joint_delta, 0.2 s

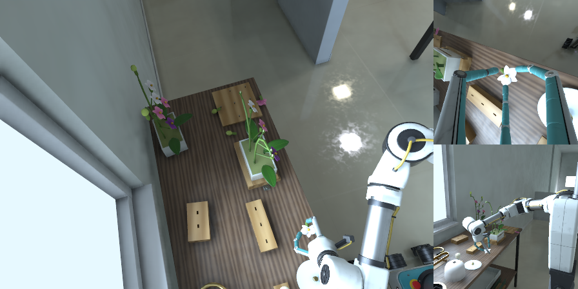R joints 77 35 -101 94 66 -105 -19, 570 -309 63, -9 -55 -83, 13 82 -56, 48, tips 0 -26 199, 28 16 199, -28 16 200. Torso joints 404. Base. Camera 813 -158 1079, 0 -48 -88, -98 19 -10

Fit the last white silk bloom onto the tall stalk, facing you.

R504498503499506491502485t500502500i497498500m503498499 B500500500
